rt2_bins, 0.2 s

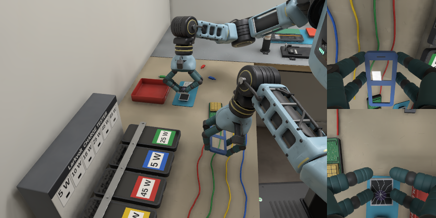R 499 -151 69, 6 32 -95, 98 -20 -1, 20, tips 19 -18 109, 19 18 109, -19 20 110, -19 -20 110. L 421 104 69, 30 -11 -95, 94 -14 31, 40, tips 19 27 130, 19 -29 131, -19 -29 131, -19 28 131. Base. Camera 541 599 577, 3 -79 -61, -100 1 -6

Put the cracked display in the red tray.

0 154 105 128 127 129 125 210 128 128 128 128 128 128 128 128 128 128 129 128 128 128 128 128 128 128 198 128 128 128 128 128 128 128 128 128 128 128 128 128 128 128
